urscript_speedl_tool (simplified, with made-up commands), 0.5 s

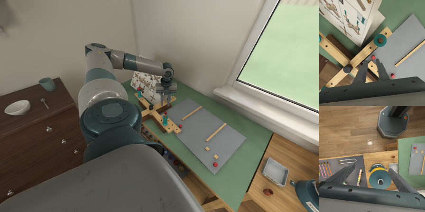R 627 300 -91, 0 100 0, -47 0 88, 128. L 40 585 596, 0 100 0, 100 0 2, 32. Base. Head 62 45. Camera 691, 0 71 70, 100 0 0

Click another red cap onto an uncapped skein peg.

right: speedl(in_tool([0.000, 0.000, 0.000, 0.00, 0.00, 0.00]), a=5)
right: rq_move(0)
left: speedl(in_tool([-0.003, 0.002, 0.003, -0.01, 0.00, 0.00]), a=5)
left: rq_move(192)
set_base([0.000, 0.000, 0.000])
set_head([0.00, 0.00])
